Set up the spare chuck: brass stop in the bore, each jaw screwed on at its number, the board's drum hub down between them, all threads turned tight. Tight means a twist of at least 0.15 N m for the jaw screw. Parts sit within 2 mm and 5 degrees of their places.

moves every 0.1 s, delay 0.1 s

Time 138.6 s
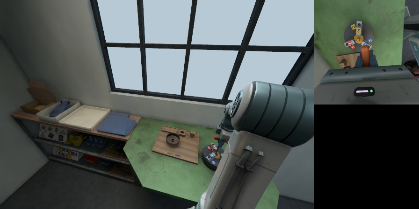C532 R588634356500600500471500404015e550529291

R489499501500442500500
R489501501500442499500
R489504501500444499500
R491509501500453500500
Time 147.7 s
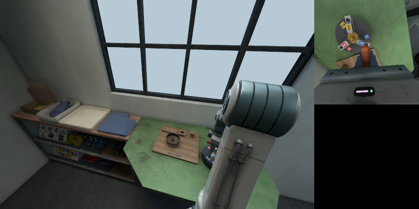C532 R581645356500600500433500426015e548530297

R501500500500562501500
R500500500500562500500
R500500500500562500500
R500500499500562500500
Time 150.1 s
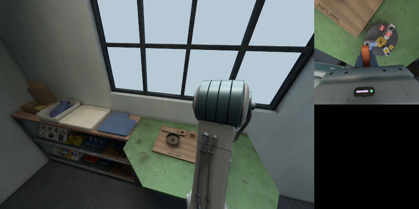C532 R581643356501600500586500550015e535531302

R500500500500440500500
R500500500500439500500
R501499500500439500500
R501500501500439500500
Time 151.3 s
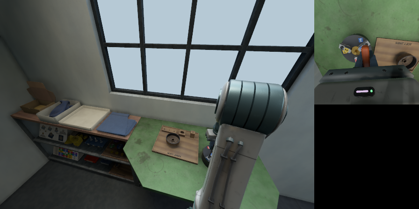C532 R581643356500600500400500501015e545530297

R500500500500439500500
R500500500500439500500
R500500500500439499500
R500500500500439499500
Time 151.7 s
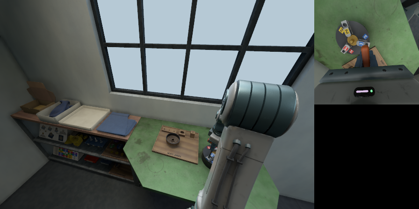C532 R581643356500600500435500424015e547530296

R500500500500439500500
R500499500500439500500
R500500500500439500500
R499500500500439499500
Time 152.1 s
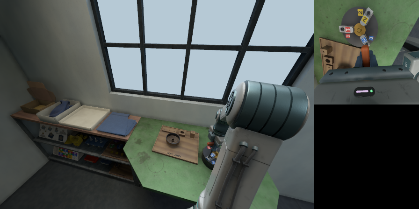C532 R581643356500600500516500401015e549530295

R499500500500443499500
R500501500500463500500
R500503500
R500504500
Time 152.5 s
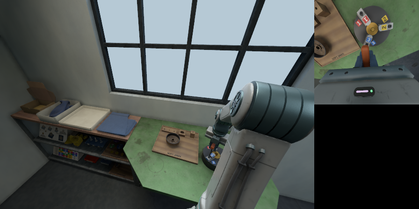C532 R581643356500600500579500439015e552530294

R500504500500505500500
R500502500500526500500
R500501500500548500500
R500500500500559500500
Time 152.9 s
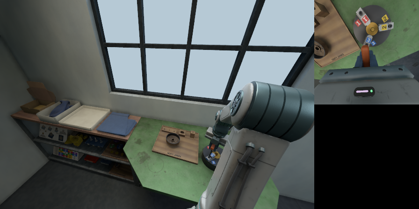C532 R581645356500600500571500429015e552530295

R500500500501561500500
R500500500500561501500
R500500500500562501500
R500500500500562500500
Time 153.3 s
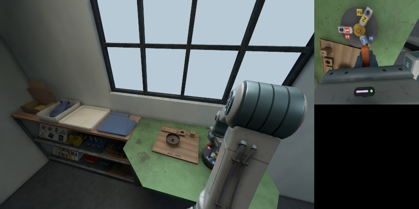C532 R581645356500600500493500400015e549530296

R500500500500562500500
R500500500500561501500
R501500500500562501500
R500500500500562500500
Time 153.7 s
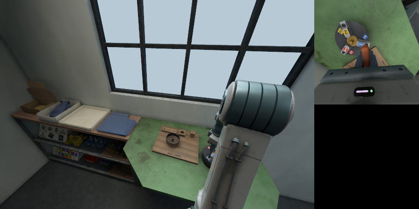C532 R581645356500600500418500442015e547530298

R500500499500562500500
R500500499501561500500
R500500499501561501500
R500500500500562501500
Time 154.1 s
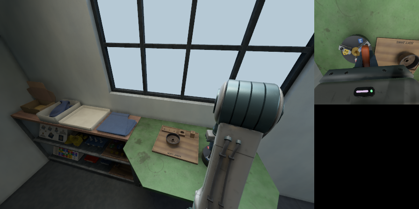C532 R581645356500600500404500527015e544530299

R500500500499562501500
R499500500499562500500
R499500499500562500500
R499500499500561500500
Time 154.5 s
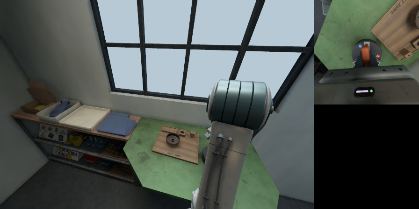C532 R581645356500600500460500591015e541531301

R500500499500561501500
R499500499500562501500
R499500499500562501500
R499500499500562500500
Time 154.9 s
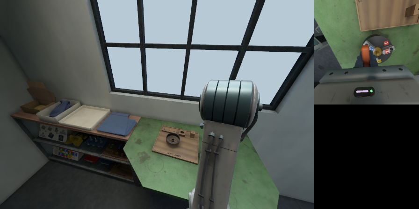C532 R581645356500600500545500589015e537531303

R499500500499558501500
R499500500499537501500
hold
R499500499500502500500
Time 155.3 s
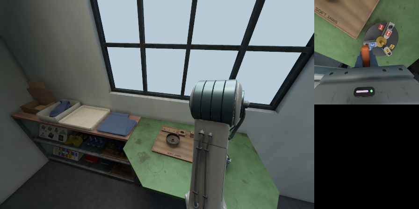C532 R581645356500600500594500534015e533532305

hold
hold
R500496499499496501500
R500493499499489501500
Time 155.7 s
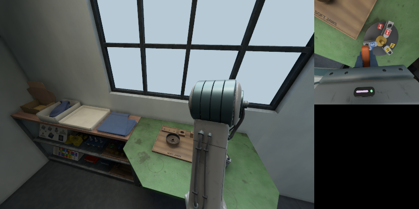C532 R581645356501600501595499532015e533532305

R500494499499470500500
R501497500500451500500
R501499501500441500500
R501500500500440500500
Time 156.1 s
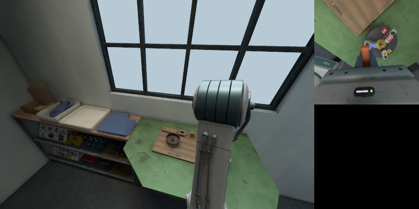C532 R581643356500600500574500567015e535531303

R500500500500440500500
R500500500500439500500
R501500501500439500500
R500500501500439500500
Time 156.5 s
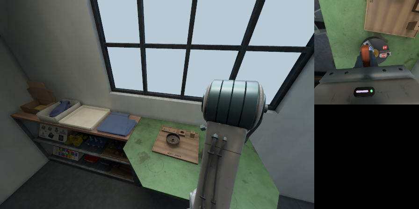C532 R581643356500600500497500600015e539531301

R500500500500439499500
R500499500500439499500
R500500500500439500500
R500500501500439500500
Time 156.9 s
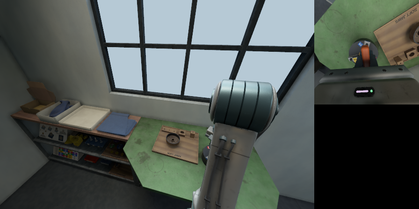C532 R581643356500600500422500562015e542530299

R501500500500439500500
R500499500500439500500
R500500501500439499500
R500500501500439499500
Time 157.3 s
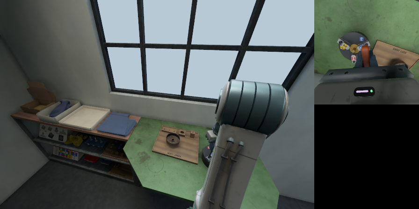C532 R581643356500600500402500480015e545530297

R500500500500439500500
R500499500500439500500
R500500500500439499500
R499500500500439499500
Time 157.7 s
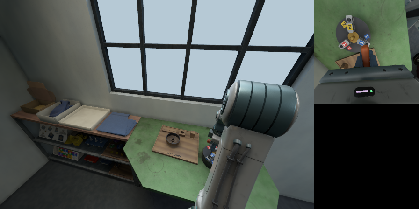C532 R581643356500600500453500412015e547530296

R499500500500439500500
R500500500500439500500
R500500500500439500500
R500500500500443499500
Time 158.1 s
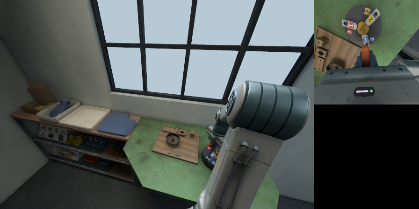C532 R581644356500600500537500407015e550530295

R500501500500463499500
R500502499500485500500
R500503499
R500504500500506500500
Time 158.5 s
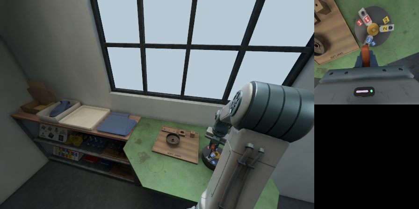C532 R581644356500600500580500441015e551530294

R500503500500527500500
R500501500500548500500
R500500500500559500500
R500500500500561500500
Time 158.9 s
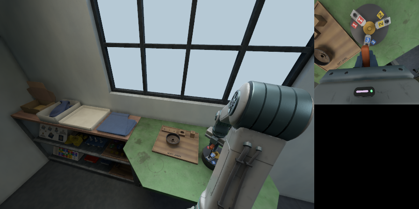C532 R581645356500600500555500416015e551530295

R500500500500561501500
R501500500500561501500
R500500500500562500500
R500500500500562500500
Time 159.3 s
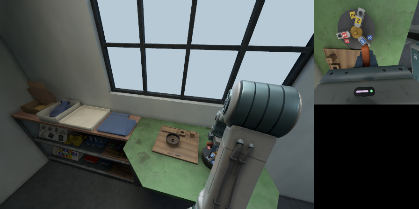C532 R581645356500600500471500404015e548530297

R500500500500562500500
R501500500500562501500
R500500500500561500500
R500500499500561500500
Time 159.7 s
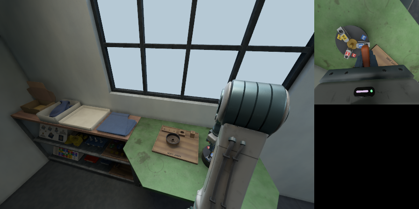C532 R581645356500600500408500462015e546531298

R500500499501562500500
R500500499501562501500
R500500499500562500500
R500500500499562500500
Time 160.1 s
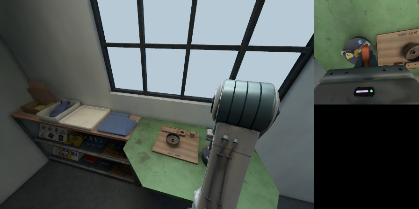C532 R581645356500600501412500547015e543531300

R500500499500562501500
R500500499500561501500
R499500499500561500500
R499500499499562500500
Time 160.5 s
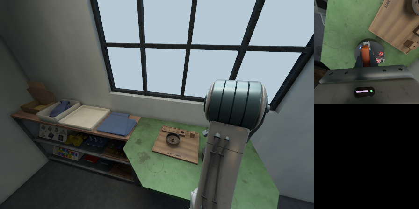C532 R581645356500600501481499598015e539531302

R499500499500562500500
R500500499500562501500
R499500499500562501500
R499500500499557501500e485505510
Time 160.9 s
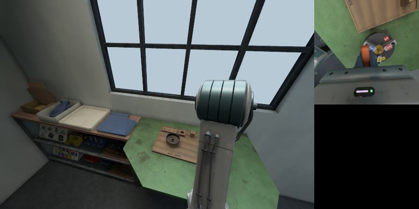C532 R581645356500600501564499577015e535532304

R499500500499537500500
hold
hold
R500500499500500501500
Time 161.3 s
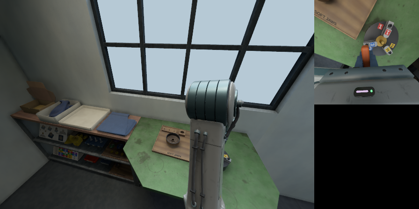C532 R581645356501600500595499532015e531533306

hold
hold
R499496499499496500500
R499493499499489500500
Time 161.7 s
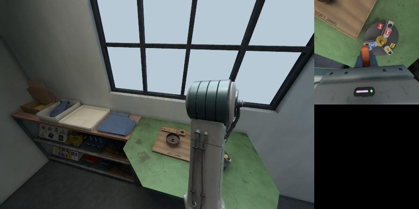C532 R581645356500600501595500532015e531533306

R500494499499470500500
R501497500500451500500
R501500500500441500500
R501500500500440500500
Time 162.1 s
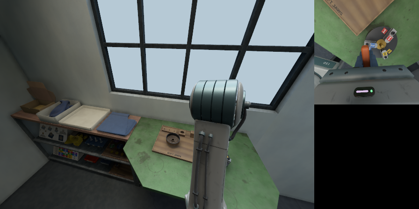C532 R581643356500600500574500567015e534532304

R501500500500439500500
R501500501500439500500
R500500500500439500500
R500499500500439500500
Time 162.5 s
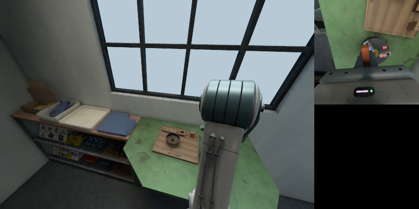C532 R581644356500600500497500600015e538531301

R500499500500439500500
R501500501500439500500
R500500501500439499500
R500500501500439499500
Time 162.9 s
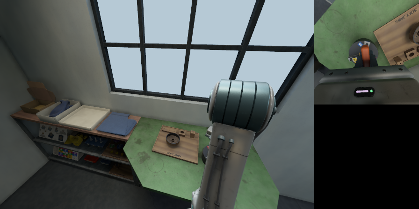C532 R581643356500600500421500562015e541530299

R500500500500439499500
R501500500500439500500
R500500500500439500500
R500499501500439499500
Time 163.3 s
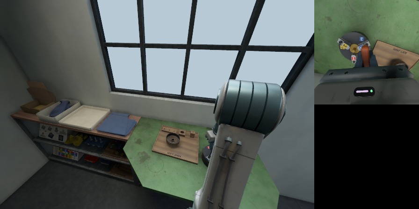C532 R581644356500600500402500479015e544530298

R499500501500439499500
R500500500500439500500
R500500500500439500500
R500499500500439499500
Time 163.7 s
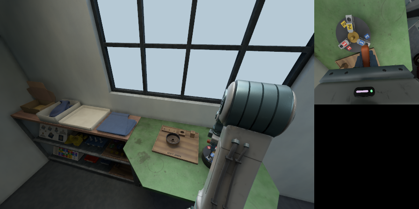C532 R581644356500600500453500412015e547530296

R499499500500439499500
R500500500500439500500
R500500500500439500500
R500500500500443499500
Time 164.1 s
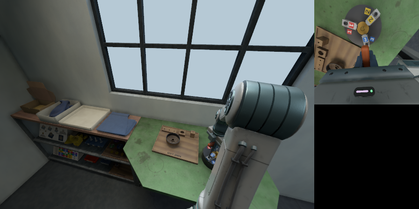C532 R581643356500600500538500407015e549530295

R499500499500463499500
R500500500500485500500
hold
hold
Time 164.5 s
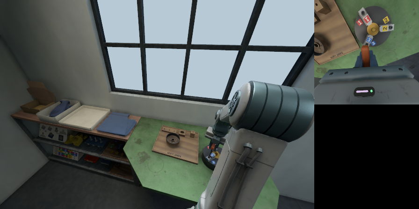C532 R581644356500600500580500440015e551530294

R500501499
R500502499
R500504500500501500500
R500504500500506500500
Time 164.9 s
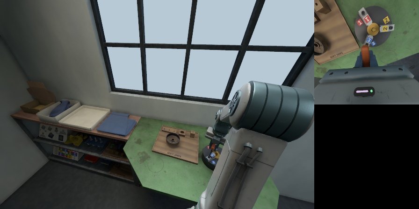C532 R581644356500600500581500441015e551530294

R500503500500526500500
R500501500500547500500
R500500500500558500500
R500500500500561501500
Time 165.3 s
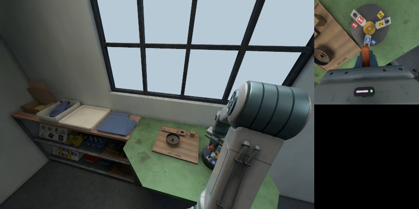C532 R581645356500600500555500417015e550530296

R500500500500562501500
R500500500500561500500
R500500500500561500500
R500500500500561501500
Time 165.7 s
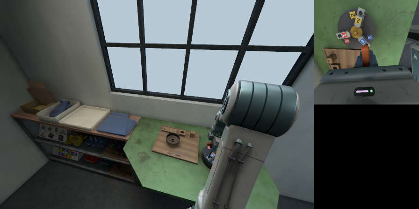C532 R581645356500600500472500404015e547530297

R501500500500562501500
R500500500500561500500
R500500499500561500500
R500500499500561500500
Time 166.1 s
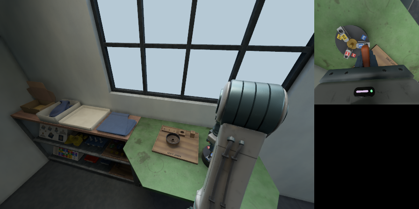C532 R581645356500600500408500461015e545531299

R500500499500562501500
R500500499500562501500
R500500499500562501500
R500500499500561500500
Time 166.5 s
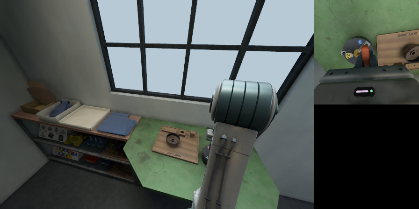C532 R581645356500600500411500546015e542531300

R499500499499561500500
R499500499499561500500e488502508
R500500499500561501500
R499500499500560501500
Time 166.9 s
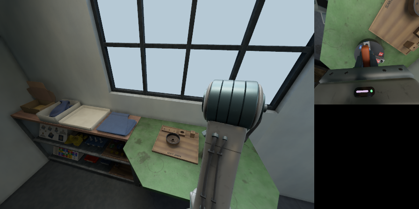C532 R581645356500600500478500598015e538531302

R499500499500551501500
R499500499499539500500
R499500499499522500500
hold
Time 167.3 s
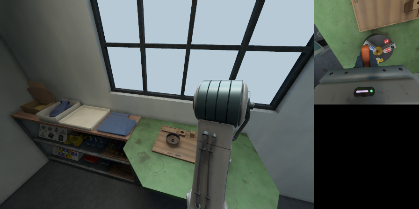C532 R581645356500600500548500588015e534532304

R500500499500503501500
hold
hold
R500499499499496500500
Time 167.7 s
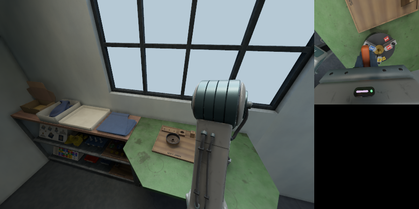C532 R581645356500600501554500584015e534532305

R500497499499492500500
R499490500500493500500
R499482503500496500500
R497478518500497500500
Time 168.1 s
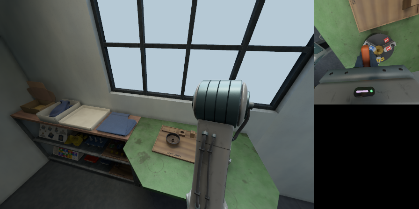C532 R581644356500600500548500588015e535532303

R495480535500497500500
R492487548499496500500
R491493553500495500500
R491498555500495500500
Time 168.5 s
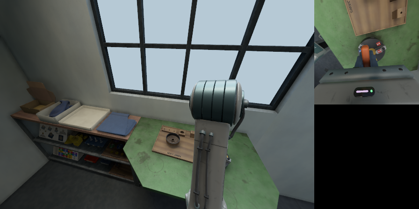C532 R579636368500600500544500590015e533533308

R492501555501495500500
R491502555501495500500
R491503554501495500500
R491506552500496500500
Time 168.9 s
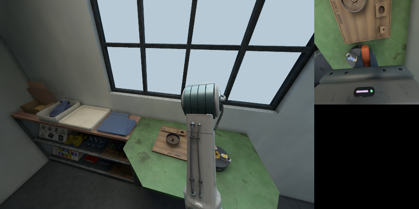C532 R576636391500600500538500593015e532542323

R493510548500496500500
R495513536501497500500
R497515522501498500500
R498513509
